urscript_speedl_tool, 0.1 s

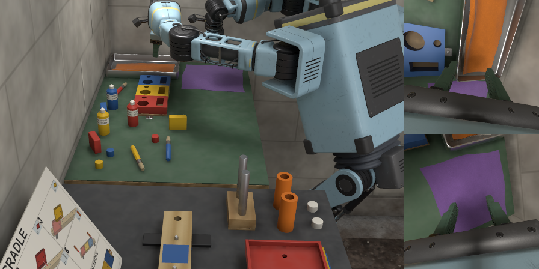R 48 762 1958, -11 93 36, 8 -35 93, 54. L -156 763 1969, -11 93 36, 8 -35 93, 54. Base. Camera 898, 2 50 86, 100 -3 0

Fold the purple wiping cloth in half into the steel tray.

speedl(in_tool([-0.046, 0.008, 0.017, 0.12, -0.04, 0.00]), a=5) # right
rq_move(129) # right
speedl(in_tool([-0.046, 0.008, 0.017, 0.12, -0.04, 0.00]), a=5) # left
rq_move(129) # left
set_base([0.000, 0.000, 0.00])
